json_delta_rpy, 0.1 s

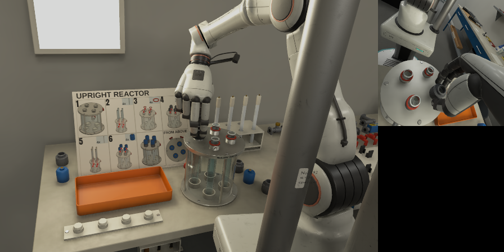R 459 183 227, -1 -1 -100, -96 27 0, 39, tips 20 36 176, 34 96 178, 9 96 178, -14 60 80, -31 59 72. Base. Camera -405 374 642, 89 -16 -42, -15 -99 7

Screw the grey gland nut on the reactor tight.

{"arm": {"position": {"x": -0.4, "y": 0.0, "z": 5.3}, "rotation": {"roll": 0.2, "pitch": -0.1, "yaw": 3.7}, "grip": 0.34, "ring": {"ring_x": 0.0, "ring_y": -0.6, "ring_z": 4.1}, "little": {"little_x": -0.1, "little_y": -0.6, "little_z": 1.6}}}
